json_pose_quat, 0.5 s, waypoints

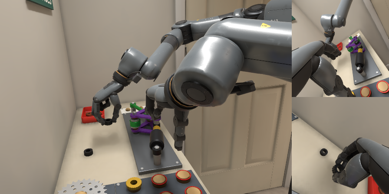R 668 -116 94, 1 0 -100, 100 9 1, 21, tips 16 27 124, 25 64 125, 6 63 124, -14 43 56. L 517 149 183, 8 -32 -94, -25 91 -33, 96, tips 17 13 122, 29 -106 123, 6 -108 124, -13 -40 67. Base. Camera 602 582 395, -10 -95 -31, -99 12 -5
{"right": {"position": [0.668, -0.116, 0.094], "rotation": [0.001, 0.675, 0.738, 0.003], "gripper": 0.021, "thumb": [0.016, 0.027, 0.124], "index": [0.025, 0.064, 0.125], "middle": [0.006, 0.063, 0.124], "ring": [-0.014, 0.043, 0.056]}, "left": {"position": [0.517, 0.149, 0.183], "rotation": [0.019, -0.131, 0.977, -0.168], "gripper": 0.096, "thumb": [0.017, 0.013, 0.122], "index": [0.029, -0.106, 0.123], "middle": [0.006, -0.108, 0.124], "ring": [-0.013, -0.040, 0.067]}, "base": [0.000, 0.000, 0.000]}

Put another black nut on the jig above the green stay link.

{"right": {"position": [0.596, -0.158, 0.125], "rotation": [-0.003, 0.424, 0.906, 0.000], "gripper": 0.006, "thumb": [0.018, 0.042, 0.120], "index": [0.024, 0.056, 0.123], "middle": [0.006, 0.055, 0.121], "ring": [-0.013, 0.043, 0.056]}, "left": {"index": [0.029, -0.106, 0.124], "middle": [0.006, -0.107, 0.124], "ring": [-0.013, -0.040, 0.066]}}
